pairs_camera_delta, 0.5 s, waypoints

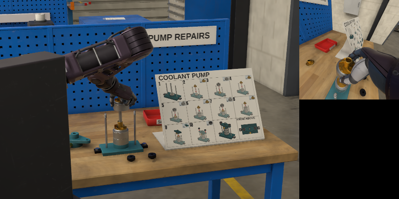R -105 14 1721, -12 69 72, 97 -8 25, 53, tips 12 6 104, 20 71 106, 5 71 105, -8 35 48, -18 34 44. Base. Camera 712, 0 -96 -30

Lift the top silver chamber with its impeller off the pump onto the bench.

position x=+70 y=+6 z=-19 rotation rx=-0.1 ry=-0.8 rz=-0.5 grip=-15 thumb thumb_x=+2 thumb_y=+25 thumb_z=-3 index index_x=-1 index_y=-14 index_z=-1 middle middle_x=+0 middle_y=-12 middle_z=-2 ring ring_x=+0 ring_y=+0 ring_z=+0 little little_x=+0 little_y=+0 little_z=+0 | base forward=+0 left=+0 turn_left=+0.0
